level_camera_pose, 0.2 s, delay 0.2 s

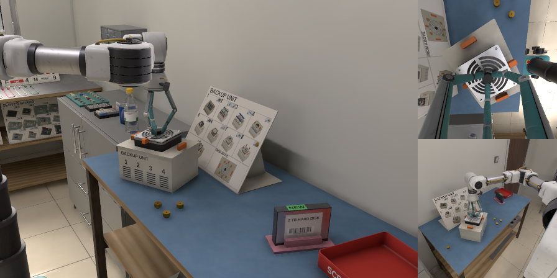R -173 465 1347, 0 100 0, -100 0 -1, 20, tips 0 -15 199, 15 9 199, -15 9 199. Base. Camera 1463, 0 35 94, 100 -1 0
R457616587500600500400500499020t500500500i500500500m500500500 B500500500

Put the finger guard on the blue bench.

R457611587500600500400500499005t500519493i475485489m525485489
